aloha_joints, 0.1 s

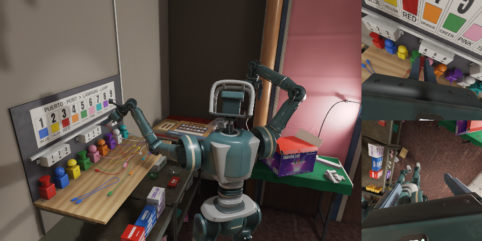R joints 2 143 34 90 -31 111 -152, 303 -285 415, 0 0 -100, 0 -100 0, 110. L joints 69 14 28 97 -50 -100 -4, 439 607 301, 29 77 -57, 94 -35 0, 12. Torso joints 496. Base. Camera -984 572 827, 89 -28 -35, -30 -96 0
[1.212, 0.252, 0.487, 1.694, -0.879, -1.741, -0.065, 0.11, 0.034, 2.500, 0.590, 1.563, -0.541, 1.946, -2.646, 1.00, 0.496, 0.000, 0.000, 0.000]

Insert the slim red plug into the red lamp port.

[1.267, 0.248, 0.399, 1.748, -0.913, -1.755, -0.098, 0.00, 0.035, 2.499, 0.589, 1.563, -0.541, 1.946, -2.647, 1.00, 0.496, 0.000, 0.000, 0.000]
